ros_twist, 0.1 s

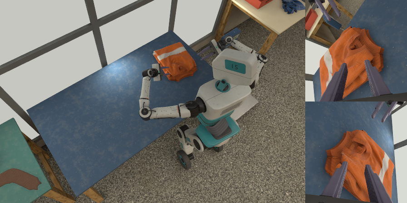R 491 -160 149, 17 81 -56, 75 26 60, 41. L 489 163 150, 18 -80 -57, -75 25 -60, 41. Base. Camera -452 848 1684, 42 -25 -87, -47 -88 3

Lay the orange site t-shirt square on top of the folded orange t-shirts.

right_twist: {linear: {x: -0.013, y: 0.023, z: -0.026}, angular: {x: -0.04, y: -0.39, z: 0.23}}
right_gripper: {position: 0.041}
left_twist: {linear: {x: -0.018, y: -0.022, z: -0.036}, angular: {x: -0.02, y: -0.44, z: -0.23}}
left_gripper: {position: 0.041}
cmd_vel: {linear: {x: 0.000, y: 0.000}, angular: {z: 0.00}}
